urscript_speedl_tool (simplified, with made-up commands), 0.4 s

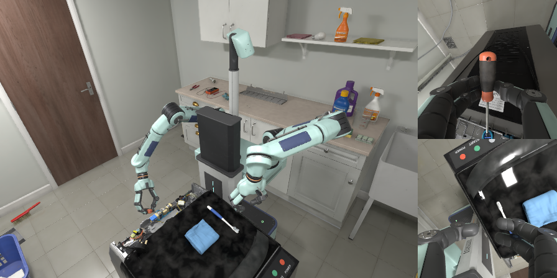R 114 778 681, -11 99 11, -95 -8 -29, 31, tips 0 -28 159, 15 26 160, -15 25 160. L -405 1029 900, 15 77 -62, 75 32 58, 23, tips 0 23 176, 15 -22 177, -15 -22 177. Camera 1869, -3 54 84, 100 6 0

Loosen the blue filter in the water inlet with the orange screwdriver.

right: speedl(in_tool([0.000, 0.000, 0.000, 0.00, 0.00, 0.00]), a=5)
right: rq_move(205)
right: set_thumb([0.000, 0.000, 0.000])
right: set_index([0.000, 0.000, 0.000])
right: set_middle([0.000, 0.000, 0.000])
left: speedl(in_tool([0.004, 0.003, 0.003, 0.00, 0.00, 0.00]), a=5)
left: rq_move(242)
left: set_thumb([0.000, 0.000, 0.000])
left: set_index([0.000, 0.000, 0.000])
left: set_middle([0.000, 0.000, 0.000])
